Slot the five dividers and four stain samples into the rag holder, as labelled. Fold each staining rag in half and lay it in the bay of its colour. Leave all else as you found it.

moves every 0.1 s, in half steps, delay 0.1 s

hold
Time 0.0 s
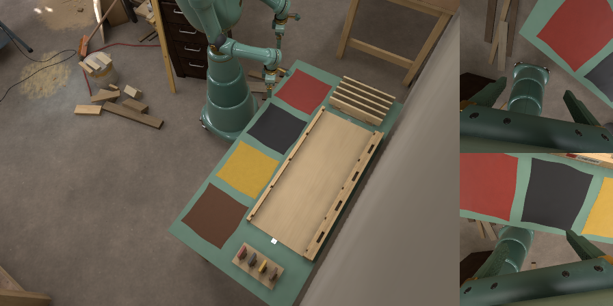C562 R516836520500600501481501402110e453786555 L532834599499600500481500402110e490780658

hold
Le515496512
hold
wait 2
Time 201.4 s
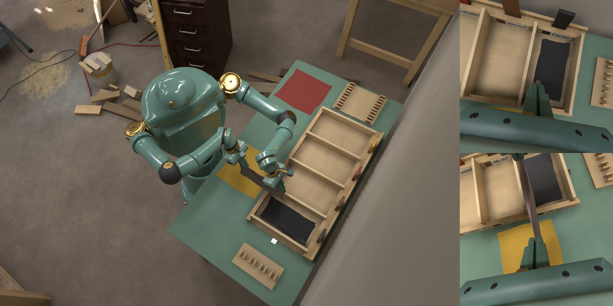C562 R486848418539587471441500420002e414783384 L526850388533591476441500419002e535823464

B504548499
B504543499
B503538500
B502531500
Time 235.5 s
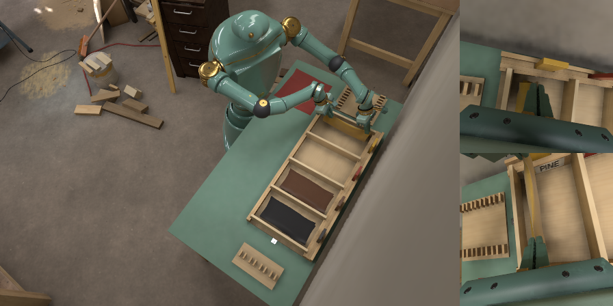C562 R594870492547587485449513415002e501813471 L634871463523590463437485423002e604838552

R486518480 L486518480
R485520482497502503500 L486518480500500500500
R483520481497502503500 L485518482
R484520480495504502500 L485518482
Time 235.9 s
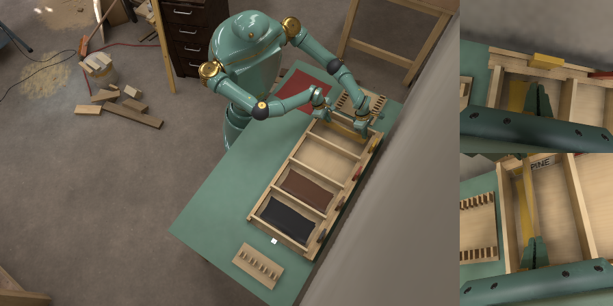C562 R591874487545587481447509416002e500814470 L631875459524590464438486423002e601839548

R486518480495504502500 L485518482500498500500
R487520483495502502500 L485518482
R486520485497502503500 L487520483501500498500
R486522485497502503500 L487522483
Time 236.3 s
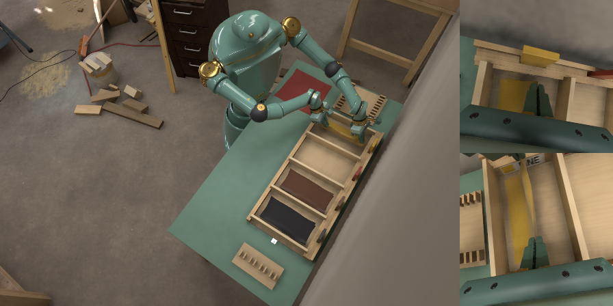C562 R588879483543587477445506417002e498816468 L628880455524590464438486423002e598839544

R487522483497502503500 L486522485500500500500
R486524485497502503500 L488522485
R488522485495502502500 L488522485
R490522486496502501500e498504499 L488522485
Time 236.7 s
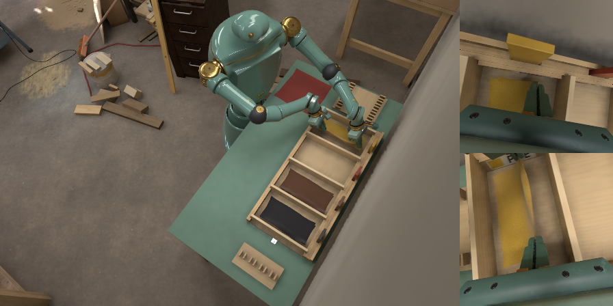C562 R585884480541587474444502417002e497819468 L625885451524590465438486423002e595840541

R489520488497502501500 L489522488501500498500
R489516488497502501500 L491518489
R493514491 L493512491
R496510494499502502500 L494508494
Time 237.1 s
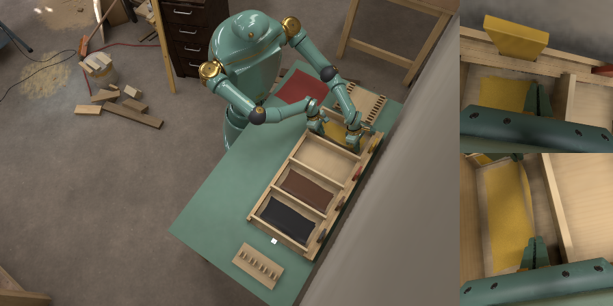C562 R583888477540587472443500418002e496820467 L623889449525590465438487423002e592840538

R496504499
hold
hold
hold
R500498500500500500510 L499500502500500500510
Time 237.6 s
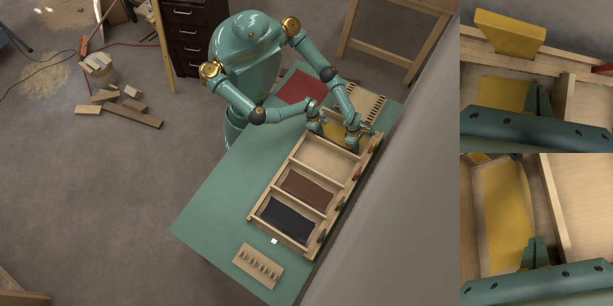C562 R583889477539588472442500418002e496820467 L623890448525590465438487423002e592840538

hold
hold
hold
R499498502500500500512 L500498500500500500512
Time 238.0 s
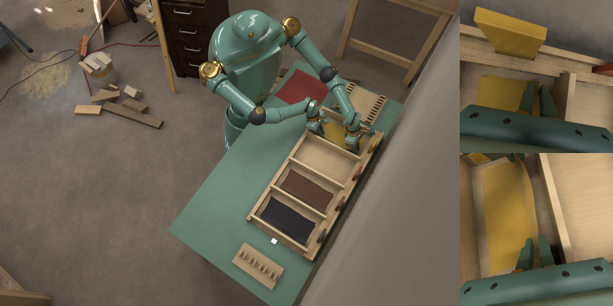C562 R583889476539588472442500418012e496820467 L623890449525590465438487423012e592840538

hold
hold
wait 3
R497490501 L497490501
R497480503 L497480503
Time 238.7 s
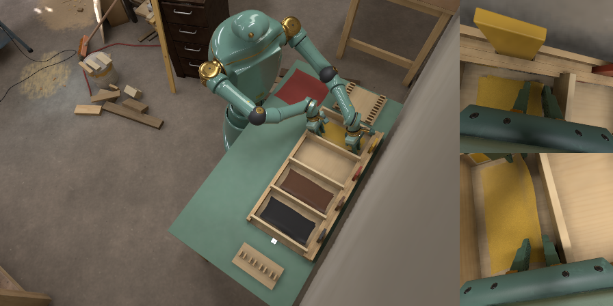C562 R583888477539588472442500418024e496820467 L623889448525590465438487423024e592840538

R495468502 L494468504
R492460504498500499507 L494458506500500500506
R490448509 L492448510
R490442518500500500505 L490442516500498500510
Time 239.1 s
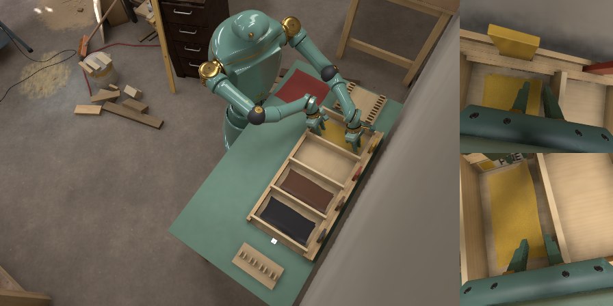C562 R582880478540587471442500418031e495815465 L622881450525590465438487423030e594839540

R488448523 L486448523502498501500
R486462527500500500503 L484460526503500499504
R483472530 L483472530505498498500
R478480533502500501504 L479480535505496498503
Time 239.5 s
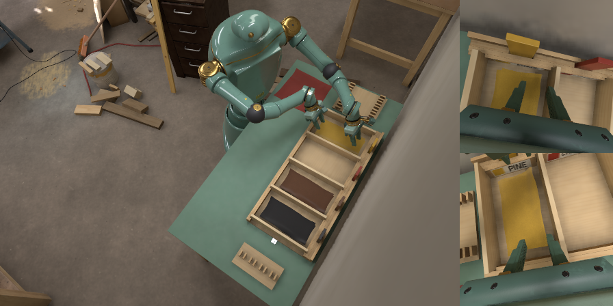C562 R579871483540587472442500418039e494809464 L619872455526591467439489422040e596840543

R474484540e502476501 L475484540508496496500
R472486545499500502503 L470488545508496496503
R467490552 L466490550508496496500
R465492553500500500503 L464492555508496496503
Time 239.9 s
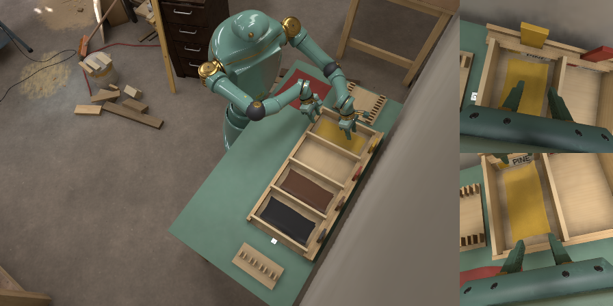C562 R573868493540587472442500418046e495804464 L613869464530591471441494420046e598843548

R463494551 L463496553508498496500
R467496548 L467498548505498498500
R474498538 L472498537505498498500
R482498528 L480500527
